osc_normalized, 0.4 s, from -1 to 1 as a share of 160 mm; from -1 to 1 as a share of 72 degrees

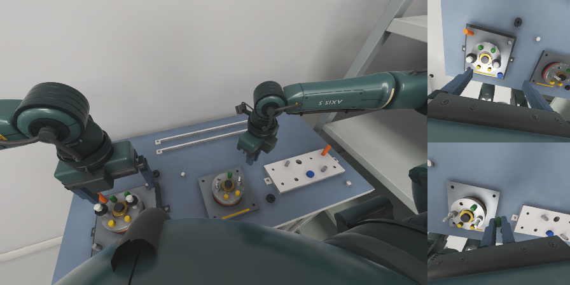R 358 -232 120, 0 0 -100, 42 -91 0, 13. L 329 109 190, 0 0 -100, -1 -100 0, 107. Base. Camera 104 -25 532, 64 -21 -74, -32 -95 0

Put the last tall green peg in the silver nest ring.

[0.004, 0.389, 0.042, 0.003, 0.000, 0.210, 0.99, 0.000, 0.000, 0.000, 0.000, 0.000, 0.000, -0.95, 0.000, 0.000, 0.000]
